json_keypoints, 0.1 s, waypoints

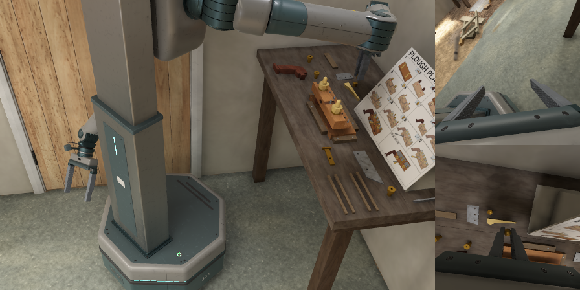R 677 -397 900, 1 -1 -100, -58 -82 0, 17. L -256 251 392, -56 -31 -77, -17 95 -26, 128. Base. Camera -753 -1030 1845, 53 51 -67, 71 -70 3
{"right": {"points": [676.4, -396.7, 1020.4, 687.9, -382.4, 900.4, 666.9, -412.4, 900.4]}, "left": {"points": [-189.3, 288.3, 484.3, -268.8, 321.7, 372.7, -243.5, 180.9, 410.7]}, "base": [0.0, 0.0, 0.000]}

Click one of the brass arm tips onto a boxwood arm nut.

{"right": {"points": [641.5, -361.8, 1070.4, 647.5, -354.2, 950.4, 635.9, -370.6, 950.4]}, "left": {"points": [-188.9, 288.4, 484.0, -268.6, 321.7, 372.6, -243.2, 181.0, 410.7]}, "base": [0.5, 0.1, 0.000]}
